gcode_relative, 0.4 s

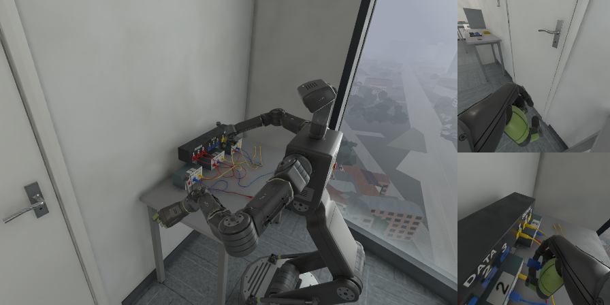R 636 -327 893, 40 0 -92, 0 -100 0, 5, tips 18 32 106, 18 60 108, 6 45 63, -10 43 57, -22 41 52. L 477 427 911, 60 -22 -77, -34 -94 0, 12, tips 17 -28 106, 18 -66 108, 7 -44 74, -10 -41 66, -21 -39 60. Base. Camera -107 946 1609, 44 -77 -46, -86 -51 5

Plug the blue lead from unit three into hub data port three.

T1 G91 G1 X17.8 Y1.4 Z-8.3 A0.1 B-0.2 C-0.1 S0.0
T1 M100 (thumb) 0.0 0.0 -0.1
T1 M100 (index) -0.1 0.4 0.3
T1 M100 (ring) 0.0 -0.1 -1.0
T1 M100 (little) 0.7 0.1 -1.1
